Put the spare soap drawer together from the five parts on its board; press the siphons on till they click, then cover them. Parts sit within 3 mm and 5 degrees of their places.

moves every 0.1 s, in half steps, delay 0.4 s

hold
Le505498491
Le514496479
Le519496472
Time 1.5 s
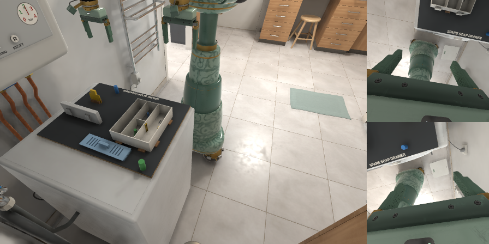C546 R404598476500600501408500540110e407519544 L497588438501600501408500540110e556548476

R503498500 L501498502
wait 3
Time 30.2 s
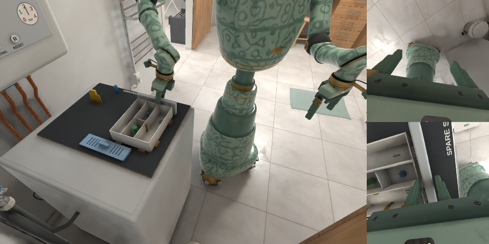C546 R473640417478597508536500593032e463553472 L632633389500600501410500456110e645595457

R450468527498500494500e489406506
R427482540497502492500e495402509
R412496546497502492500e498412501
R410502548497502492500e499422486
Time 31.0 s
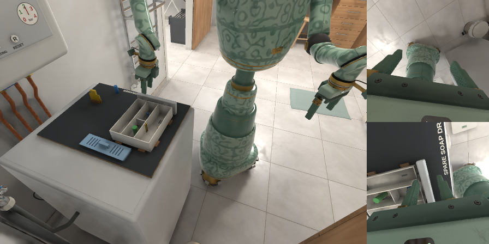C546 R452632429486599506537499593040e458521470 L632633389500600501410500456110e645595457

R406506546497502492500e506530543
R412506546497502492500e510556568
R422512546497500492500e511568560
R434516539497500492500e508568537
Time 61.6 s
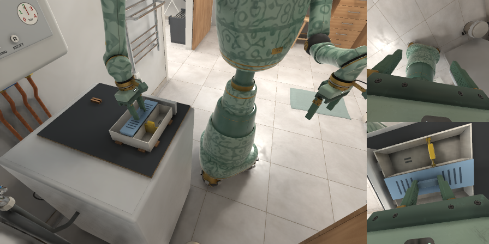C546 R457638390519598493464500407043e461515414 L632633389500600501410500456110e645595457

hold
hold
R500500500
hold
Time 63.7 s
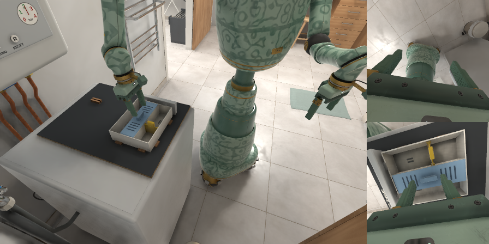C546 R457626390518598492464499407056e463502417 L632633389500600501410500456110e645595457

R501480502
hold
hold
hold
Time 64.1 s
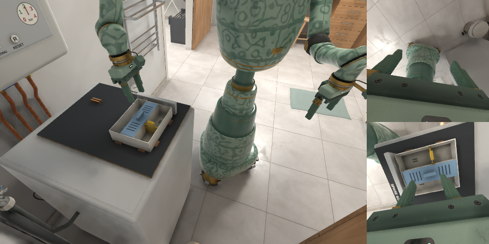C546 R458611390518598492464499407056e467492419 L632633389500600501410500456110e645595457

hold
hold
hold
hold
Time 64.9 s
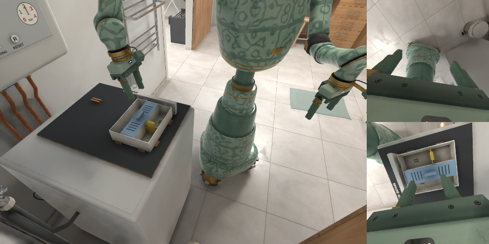C546 R458610390519598492464499407056e467491420 L632633389500600501410500456110e645595457

hold
hold
hold
hold
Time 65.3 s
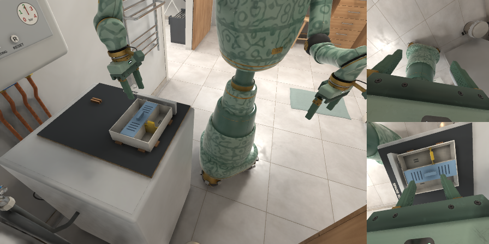C546 R458610390519598492464499407056e467491420 L632633389500600501410500456110e645595457

done
